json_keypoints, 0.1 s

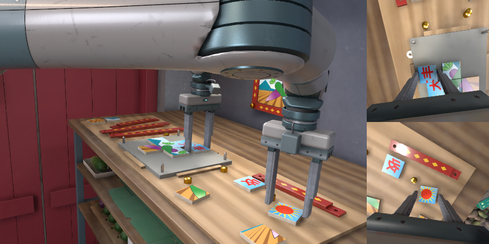R 671 -352 35, 0 1 -100, 42 -91 -1, 68. L 682 43 36, 0 0 -100, -100 -8 0, 62. Base. Camera 190 -777 350, 46 86 -24, 89 -46 4
{"right": {"points": [670.7, -353.1, 155.1, 652.2, -312.5, 35.3, 688.9, -392.4, 34.8]}, "left": {"points": [682.4, 42.4, 155.9, 641.0, 39.2, 36.1, 722.6, 46.0, 35.7]}, "base": [0.0, 0.0, 0.000]}

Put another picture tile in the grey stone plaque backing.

{"right": {"points": [670.6, -354.0, 144.7, 652.2, -313.3, 25.0, 688.8, -393.2, 24.5]}, "left": {"points": [698.1, 43.6, 158.5, 640.2, 38.8, 45.8, 721.0, 45.5, 33.8]}, "base": [0.2, 0.0, 0.000]}
